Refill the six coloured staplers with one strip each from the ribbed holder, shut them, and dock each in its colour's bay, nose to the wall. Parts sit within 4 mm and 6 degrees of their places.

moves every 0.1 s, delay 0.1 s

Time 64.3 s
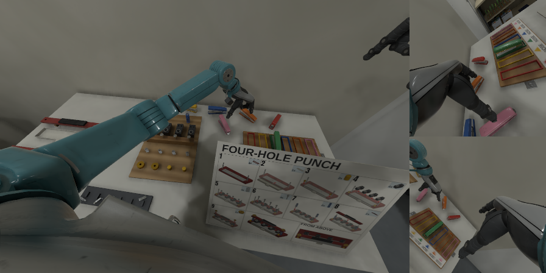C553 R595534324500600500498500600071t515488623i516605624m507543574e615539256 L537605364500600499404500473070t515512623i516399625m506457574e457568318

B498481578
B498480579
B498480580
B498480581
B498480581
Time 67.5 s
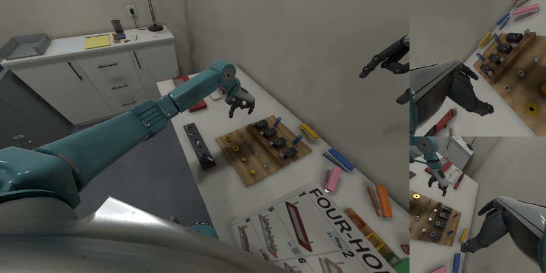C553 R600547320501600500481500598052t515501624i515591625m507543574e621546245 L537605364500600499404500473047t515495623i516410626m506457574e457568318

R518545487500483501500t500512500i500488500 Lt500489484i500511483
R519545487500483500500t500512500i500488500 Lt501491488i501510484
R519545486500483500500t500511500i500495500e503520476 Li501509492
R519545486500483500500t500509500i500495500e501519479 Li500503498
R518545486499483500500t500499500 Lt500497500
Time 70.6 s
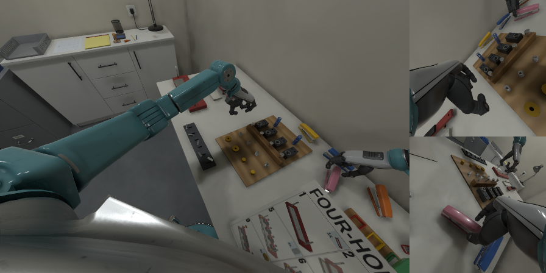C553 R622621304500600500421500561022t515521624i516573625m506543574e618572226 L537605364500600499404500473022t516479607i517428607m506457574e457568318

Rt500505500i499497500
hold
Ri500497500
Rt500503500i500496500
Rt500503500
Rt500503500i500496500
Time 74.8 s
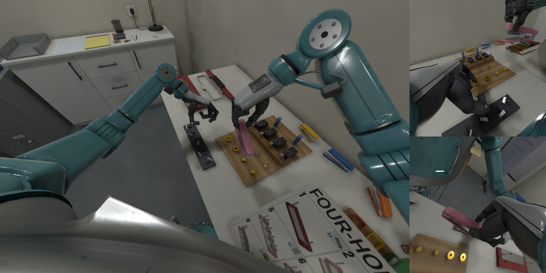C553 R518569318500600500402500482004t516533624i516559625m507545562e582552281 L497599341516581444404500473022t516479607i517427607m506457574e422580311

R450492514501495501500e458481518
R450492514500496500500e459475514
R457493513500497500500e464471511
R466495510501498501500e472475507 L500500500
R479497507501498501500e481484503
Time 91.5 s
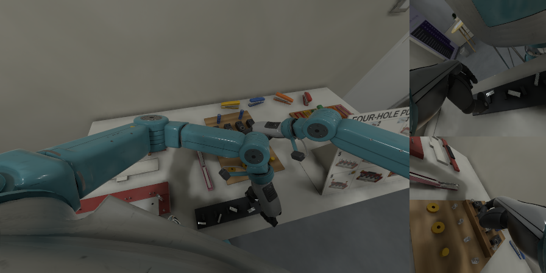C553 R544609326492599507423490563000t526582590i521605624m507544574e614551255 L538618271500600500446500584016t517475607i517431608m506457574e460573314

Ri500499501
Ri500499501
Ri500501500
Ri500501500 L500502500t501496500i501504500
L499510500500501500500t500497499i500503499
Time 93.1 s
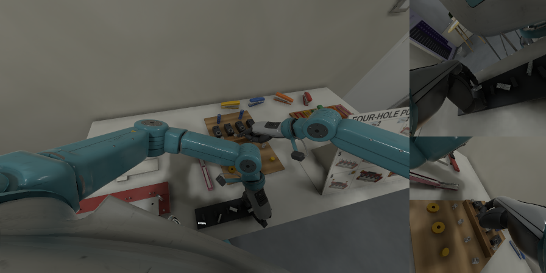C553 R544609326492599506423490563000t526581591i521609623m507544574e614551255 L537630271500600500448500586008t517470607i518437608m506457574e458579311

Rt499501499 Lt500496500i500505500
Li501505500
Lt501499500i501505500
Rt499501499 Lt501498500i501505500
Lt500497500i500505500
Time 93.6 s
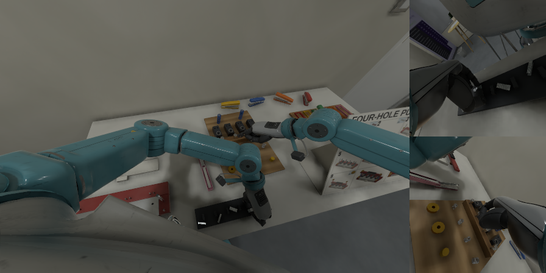C553 R544609326492599506423490563000t525581591i521608623m507544574e614551255 L537630271500600500448500586000t518465606i519443608m506457574e458579311

Lt500501499i500501499
Lt500499498i500503497m500500499
Lt501497498i501504497m500500497
L500498500
L500491500i501504498m500500497
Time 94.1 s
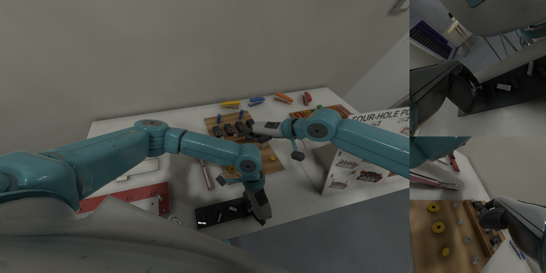C553 R544609326492599506423490563000t524581591i521608623m507544574e614551255 L537630271500600500448500586000t518465606i519445608m506457571e458578311

L499482503500499500500t500496498i501504498m500500497
L494474509500495500500m500500497e491486512
L488471516500491500500t500496498i500504498m500500497
L482477526500486500500m500500497
L477485532499482500500
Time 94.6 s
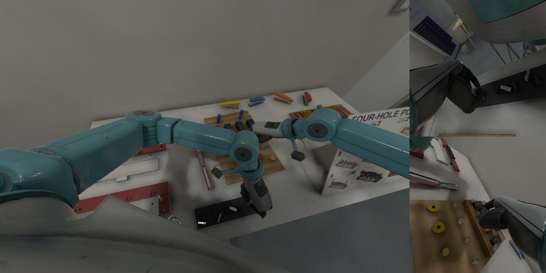C553 R544609326492599507423490563000t524581591i521608623m507544574e613551255 L532618278500600501438499578000t518465606i519445608m506457567e451572317

L476488534499481500500m500500497
R501497499 L476489533500481500500
R502489494500501500500 L476490533500481500500
R504479489500503500500e509486491 L476492534500481500500m500499499
R505468483500504500500e513480486 L476495534500481500500
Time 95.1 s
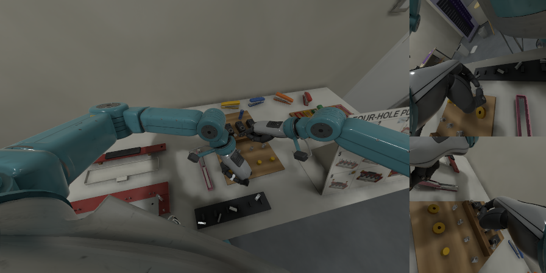C553 R545604324492599507425490565000t524581591i521608623m507544574e616549253 L519612296500600500414500551000t518465606i519445608m506456564e428569319

R505461479500506500500 L476498533500482501500
R499461476500510500500 L476501533500482501500
R493466478499514499500 L476503534500481500500
R485478483499516499500 L475506534500481500500
R479490489500517500500 L475509534500481500500
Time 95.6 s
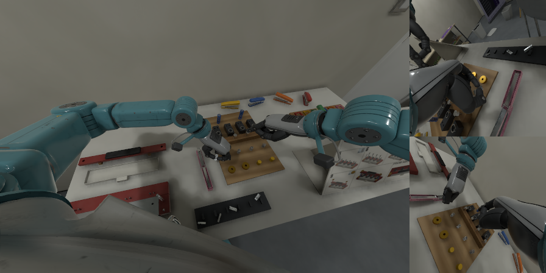C553 R543586313495600508439490579000t524581591i521608623m507544574e620540248 L505613315500600499402500518000t518465606i519445608m506456563e411566315

R473500492500517501500 L476511534501481500500
R468507494500517501500 L476512534501481500500
R462516497500515500500e471515537 L476512534500481500500e482495492
R459524499500512500500e465520538 L477512532500482500500
R460530502500508500500e462525533 L481510526501486501500
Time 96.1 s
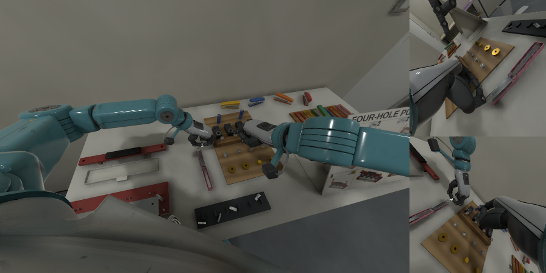C553 R525592310497599510464490593000t524581591i521608623m507544574e607547264 L493619333500600500402500482000t518465606i519445608m506456563e400564310

R462532503500505501500e463527526 L487507518500490500500
R463533503501503500500e464527520 L494504509500495500500
R463533503501502500500e463526516
R463533503500502500500e463525513
R466531503500502500500e465523509
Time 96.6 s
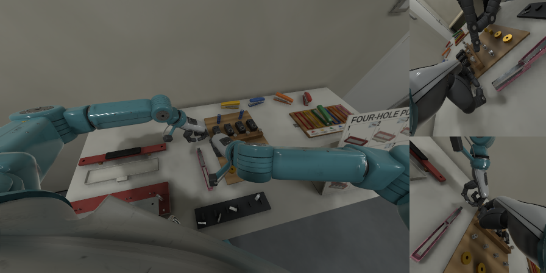C553 R505610312497599510470490595000t524581591i521608623m507544574e587561275 L489621338500600500404500473000t518465606i519445608m506456563e398564309

R474524503501502500500e473518505
R483516502e482511503
R491508501
R496503500500500501500
hold
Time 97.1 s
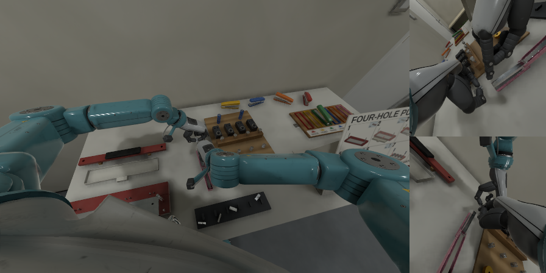C553 R496617313497599510472489595000t524581591i521608623m507544574e578567277 L489621338500600500404500474000t518465606i519445608m506456563e398564309

hold
hold
R500509503500501500500t502503496
R500517505
R500517504500501500500
R500515501
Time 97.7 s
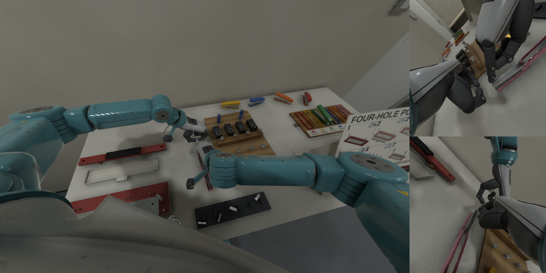C553 R496622314497599510473489596000t526581591i521608623m507544574e577569276 L489621338500600500404500474000t518465606i519445608m506456563e398564309

R500513500
R501512499
R502509495
R503505490
R504502487i500497501e504500499
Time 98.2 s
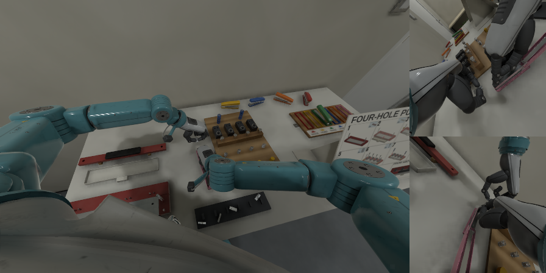C553 R497627313497599511474489596000t526582590i521610622m507544574e577573274 L489621338500600500404500474000t518465606i519445608m506456563e398564309

R504502487
R504502487
R504502487i501499500
R504502487i501500500
R504503488498500499500i501501500
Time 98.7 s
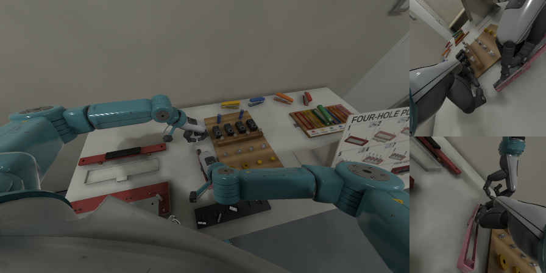C553 R498627307496599512474488596000t526582590i522610622m507544574e580573272 L489621338500600500404500474000t518465606i519445608m506456563e398564309

R503503492
Ri501497501
Ri500490504
Ri500487505
Ri500489504
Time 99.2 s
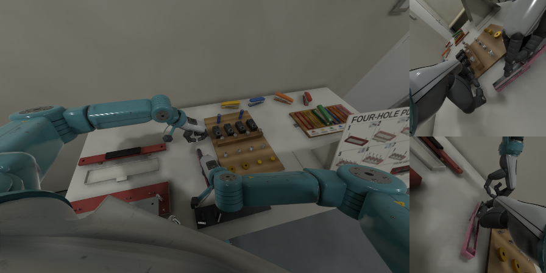C553 R499627304497599511474488596000t526583588i522613621m507544574e581574272 L489621338500600500404500474000t518465606i519445608m506456563e398564309

hold
hold
R501504498 L501501496
R501506498 L503504488499499500500
R501507497 L504507481498499499500
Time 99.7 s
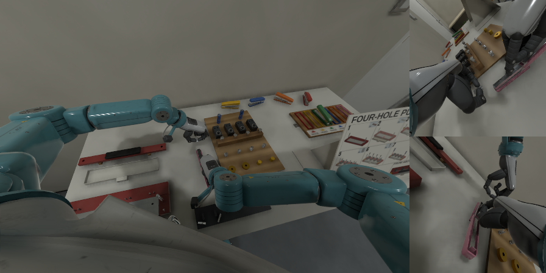C553 R499627304497599512474488596000t526583588i522609623m507544574e581574272 L490621336500600500404500473000t518465606i519445608m506456563e398564308

R502507497 L505508477498500499500
R502507497 L504510479498500500500
L504510485498500500500
R501506498 L502510492
L501508497
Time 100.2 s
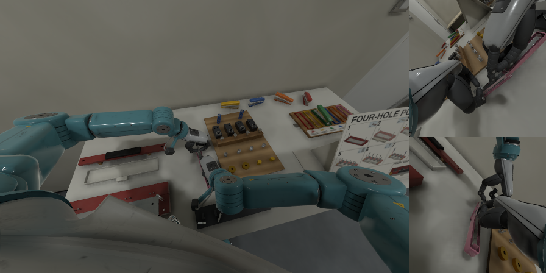C553 R499628304496599513474487596000t526583588i522611622m507544574e581575271 L492626326501600496404500473000t518465606i519445608m506456563e398568306

L500506499
L501503501
L502501501
hold
L501500501
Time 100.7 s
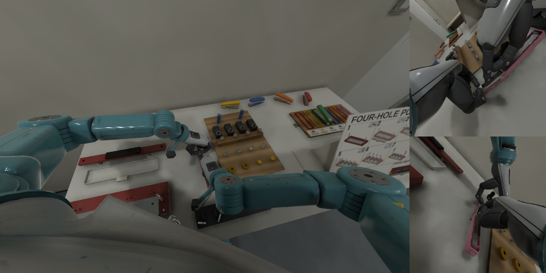C553 R499628304496599513474487596000t526583588i522612622m507544574e581575271 L492628326501600496404500473000t518465606i519445608m506456563e399569306

L501500501
hold
L500501501
L499501501
hold
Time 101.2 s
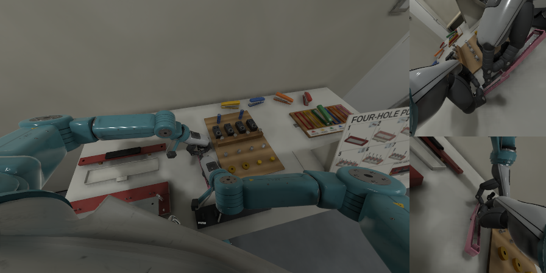C553 R499628304496599513474487596000t526583588i522612622m507544574e581575271 L492628326501600496404500473000t518465606i519445608m506456563e399569306

L500500500
hold
L500500500t499496498m500499499
Lt500498499i501502499
L499500502t501500500i500499500m500501500
Lt500501500m500501501
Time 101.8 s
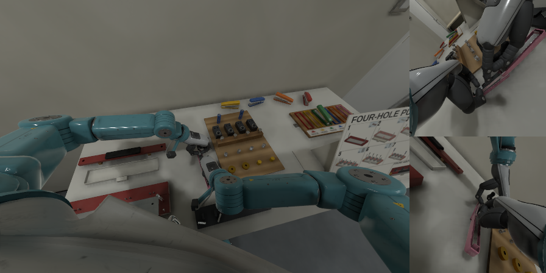C553 R499628304496599513474487596000t526583588i522612622m507544574e581575271 L492628326501600496404500473000t518465606i519445608m506455562e399569306

Lt500502500i499498500
L500497501498500499500t500506501i499493500m500500503
L500493502496500499500t499510501i498488500m500500506
L499493504492500498500t499511501i498486500m500500506
L498498507486501496500i499490500m500500506
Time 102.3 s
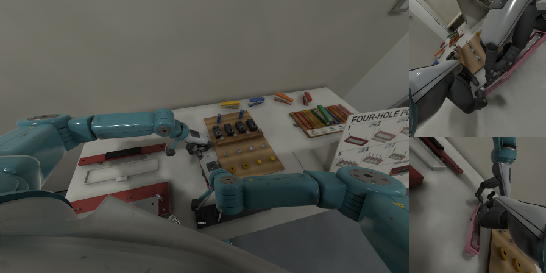C553 R499628304496599513474487596000t526583588i522612622m507544574e581575271 L492626327502600492404500473013t517474607i517435608m506456568e399567307

R501505501 L497501509483500495500t499503499m500500505
R500504504495500498500 L498501509482500495500
R499500506 L498502509481500495500m500500502
R500495505495500498500 L498502509481500494500
R501485502e499487508 L497502508481500495500
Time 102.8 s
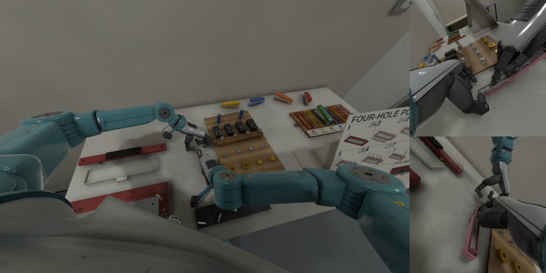C553 R499627305497599510474490596000t526583588i522609622m507544574e580573273 L491626330511591461404500473022t516478606i517428608m506456574e403569309

R501474496e501484508 L498502508482500495500
R501471494e501485507 L499504506483500495500
R502474494 L499508502483500495500
R501483496 L501511497488500497500
R501492498 L503513490494500499500
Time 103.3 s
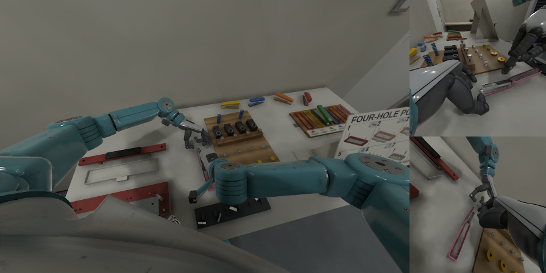C553 R500614303498600508474492596000t526583589i522605624m507544574e581567276 L490628332519572434404500474022t516478606i517428608m506456574e412575310

R500498499 L502511490
L501507494
L501503498
hold
hold
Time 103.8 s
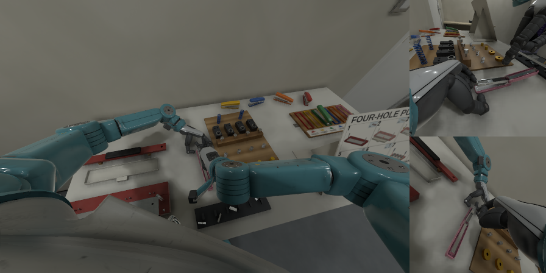C553 R500613303498600507474493596000t526583589i522605624m507544574e581566276 L491632328519570431404500474021t516478606i517428608m506456574e412577308

R501500500500499500500t500498502i498497501 Li500501500
R506498499500496500500t492461530i493488501 Lt501495500i501505500
R512496499501492499500t489439535i494483501
R519493498501487499500i496486500 Li500505500
R523492497501483499500i499488500 Li500505500
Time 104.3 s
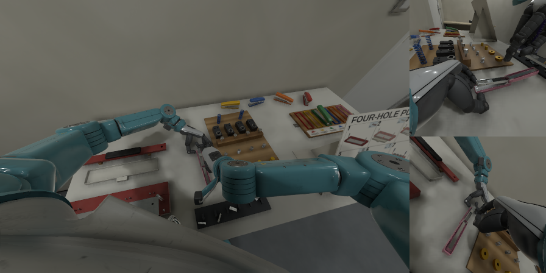C553 R503612303498600508465492593012t518540621i516590625m507544574e588563274 L491632328519570432404500474015t517474606i518432608m506456574e412577308

R526491497501481499500t498486502i500487500e538475485 Lt500499500i500505500
R526491497501481499500t499496500i500488500e536473483 Lt500498500i501505500
R525490497501481499500t500494500i500497500e533474481 Lt500497500i500505500
R524491497501481498500t501506499i501491499m500500498e529474480 Li500501500
R522493497502482498500t500499500i500499500m499500500e523474482 Lt500498499i500503498
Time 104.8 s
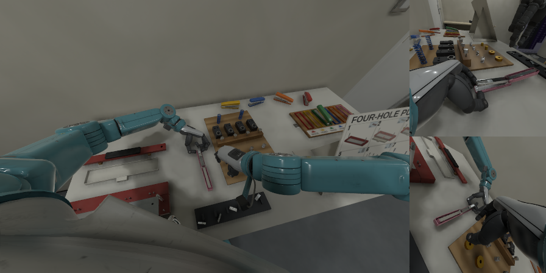C553 R517607301498599510435491575026t515518624i515576625m507544574e607549264 L491632328519570432404500474010t517472606i518438608m506456574e412577308

R517494496502482499500t500507499i500493499m500499500 Lt500494497i501507496m500500497
R512497496501481498500t499500500i499501500m500500501 Lt501491496i502510495
R507498496501481498500t500505499i500495499 Lm500500497
R502500495501482498500t500498501i500502501m500500501 Lm500500497
R498502493501482498500 Lm500500497
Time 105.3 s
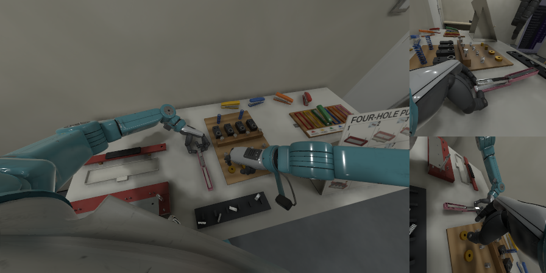C553 R524605299497599513413491548018t515524624i515570625m506544574e612538260 L491632328519570432404500474009t518470606i518438608m507456571e412577309

R493504493501481498500 L500501500m500500497
R488506493501481497500t500499500 L500502500
R482508492502481497500 Lm500500497
R479510491502482498500
R478511491501482498500 Lm500500497
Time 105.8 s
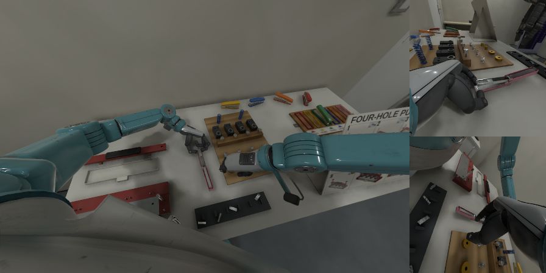C553 R517608295496599515401494515022t515521625i515572626m506543574e605531268 L492632328519570432404500474009t518470607i518438608m507456566e412577309

R477510491501481497500e471491523
R476510491502481497500e469493522
R476512491502482498500 Lm500499499
R480517494502485498500
R485524498501489498500e482523511
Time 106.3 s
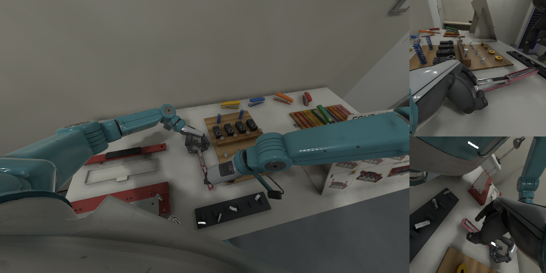C553 R505614290496599517402499481022t515521625i515572626m506543574e589531279 L491632328519571432404500474009t518470607i518438608m507455563e412577309

R491526501500494499500e493532504
R497522503e500530499
R500513502e501518498
hold
hold
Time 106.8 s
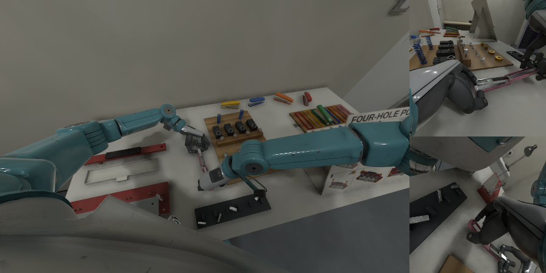C553 R501624290496599516404500473022t515521625i515572626m506543574e588542280 L491632328519571432404500474009t518470607i518438608m507455563e412577309

hold
Rt500504500i500496500
Rt500506500i500494500
Ri500494500
Rt500505500i500494500
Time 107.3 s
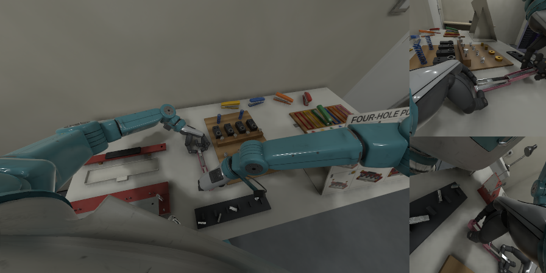C553 R501624290496599517404500474014t515526625i516567626m506543574e588542280 L491632328519571432404500474009t518470607i518438608m507455563e412577309

Rt500505500i500494500
Rt500505500i500493500
Rt500500499i500493500
Rt500499500i501493500
Rt500504499i501496499
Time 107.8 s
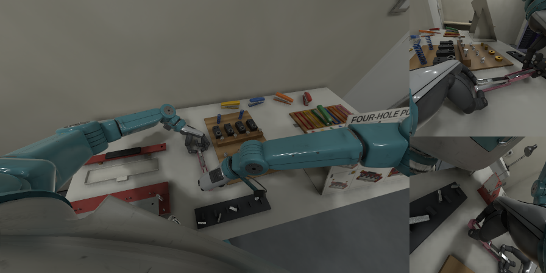C553 R501624290496599517404500474008t515528624i516558626m506543574e588542280 L491632328519571432404500474009t518470607i518438608m507455563e412577309

Rt501513497i502491496m500500498
Rt502520494i503486493m500500497
Rt502521494i503483493m500500497
R500500501t501519494m500500497
R500499501497500499500m500500497
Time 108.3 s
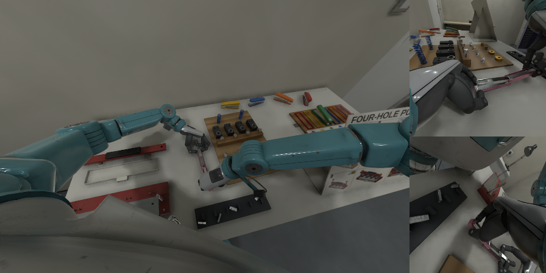C553 R501624291496599517404500474004t516532624i517558626m506544571e588542280 L491632328519571432404500474009t518470607i518438608m507455563e412577309

R500496502493500498500i502482493m500500497e499506500
R499494503489500497500m500500497e498511500
R499493503486500496500e495511501
R499492504485500496500t502518494m500500497
R499492504486500496500
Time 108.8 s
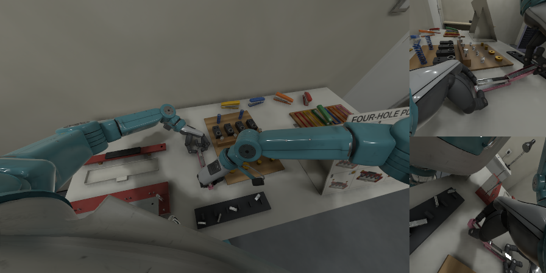C553 R501621291502600496404500474004t516532624i517558626m507544566e585547280 L491632328519571432404500474009t518470607i518438608m507455563e412577309

R498490506487499496500m500500497
R498487507489499497500
R497483510
R497481513501500500500m500501499
R496481517504500501500
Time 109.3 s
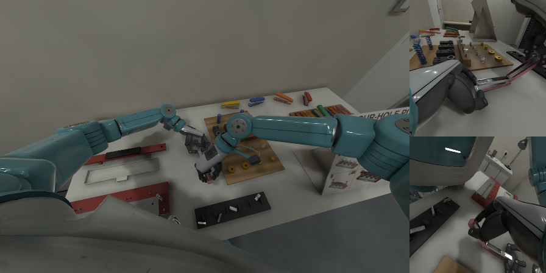C553 R500613295505598482404500473004t516532624i517558626m507544563e580546282 L491632328519571432404500474009t518470607i518438608m507455563e412577309

R495483519506500502500e496488503
R495487521507500502500
R494490522506500502500
R494494524506500502500 L500502499
R493498524506500502500
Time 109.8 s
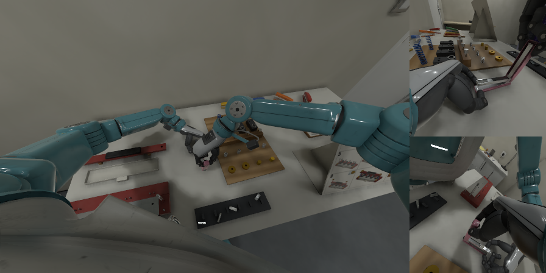C553 R497606307502600492404500473004t516532624i518558625m507545563e577543284 L491632329519571432404500474009t518470607i518438608m507455563e412577309

R493502524506500501500
R494506523505500501500
R494509522504500501500
R494512521
R494516520e481517501 Lt499493496
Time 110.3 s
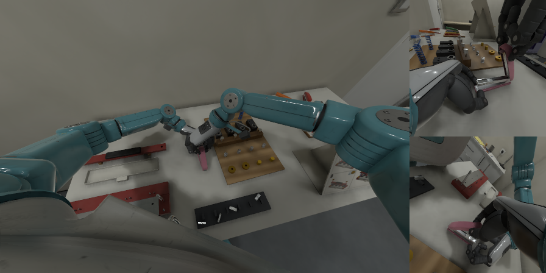C553 R494610320500600500404500472003t516532624i518557625m507545563e569547286 L492632328519571432404500474009t519470607i518438608m507455563e412577309

R495518518501500500500e480522500
R496519514e482521498
R497519510t503518494
R498517507
R499514505
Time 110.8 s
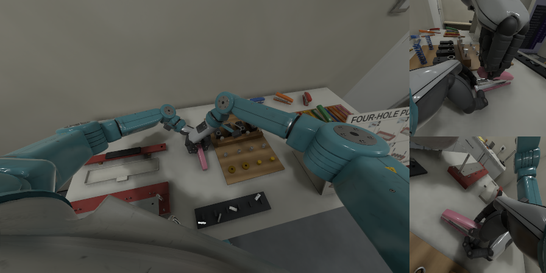C553 R492619327500600500404500472005t516532624i518558626m507545563e560556285 L492632328519571432404500474009t519470607i518438608m507455563e412577309

R499508503
R500503502
hold
hold
hold
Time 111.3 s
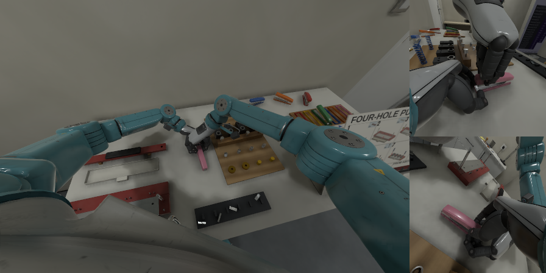C553 R491621327500600500404500472005t516532624i518558626m507545563e558557285 L492632328519571432404500474009t519470607i518438608m507455563e412577309

Lt499496498i501505498
L500500500t501500500i500501500
L500499500t500501500i500499500
Rt504518494 Lt500502500i500498500
L500498499t500503500i500498500
R500499500 L499497501t500503500i500497500
R500489500 L498495506t499505500i499493499m500501504
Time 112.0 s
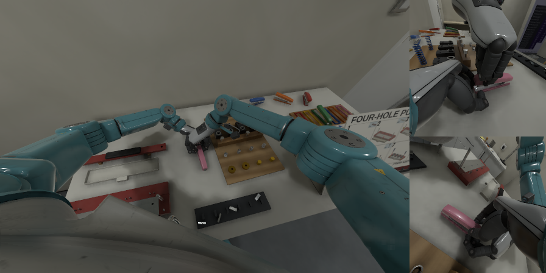C553 R492621327500600501404500472005t517531624i518558626m507545563e558557285 L491631328519571432404500474014t519473607i518435608m507455563e412577309

R501477500 L497490512t498504500i499495499m500502507
R508465499500501500500 L496479515m500502507
R516458498500503500500e528476502 L496469515m500500506e496484509
R525456498500504500500e534474499 L498461510m500499504e492481508
R532458497499505500500e537476495 L499457504m500499503e489482505
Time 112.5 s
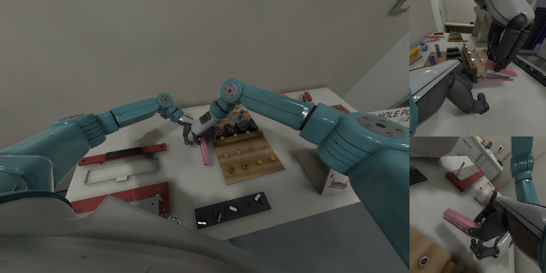C553 R498602327500600501403500476005t518531624i518558626m507545563e570547285 L490618335519571432404500473019t517477607i517430608m507457572e410570312

R535459497499506500500e537477492 L500457501e489482504
R535460496499505500500e534478490 L500459500
R535460497499505500500e531479488 L500467500
R535460497499505501500e529479486 L500476500
R535460497499505500500 L500487500
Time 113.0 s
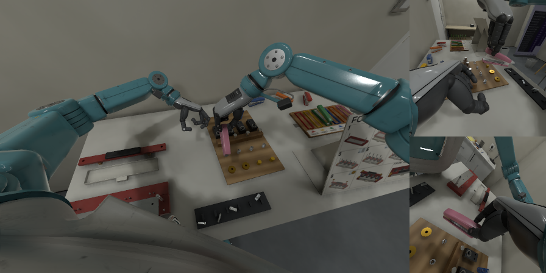C553 R517581325500600501401500486005t518531624i518558626m507545563e589535279 L490599335519571432404500473019t517477607i517430608m507456574e406562314

R535459497499506500500
R535460497500506500500
R535460497500505500500
R535460497499505500500e516479485
R535459497499506500500
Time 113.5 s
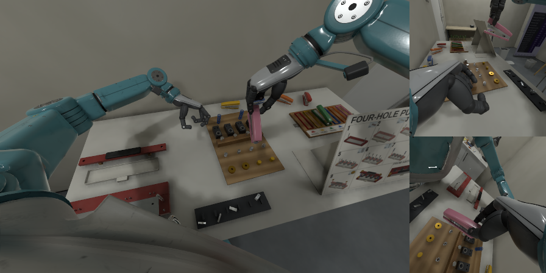C553 R536559323499600501400499496005t518531624i518558626m507545563e600525271 L490598335519570432404500474019t517477607i517430608m507456574e406562314

R535459497500506499500
R534461497500505499500
R528468497499504500500
R520477498499503500500
R510488500
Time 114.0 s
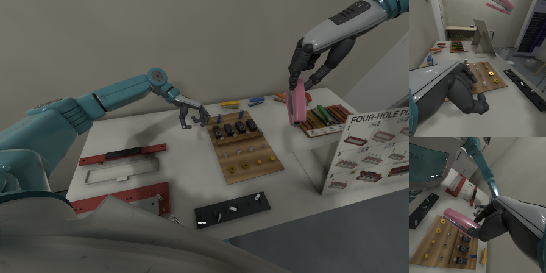C553 R552540322500600500400499505005t518531624i518558626m507545563e605517265 L490598335519570432404500474019t517477607i517430608m507456574e406562314

R503495500
Rt501519494
hold
hold
B501496502
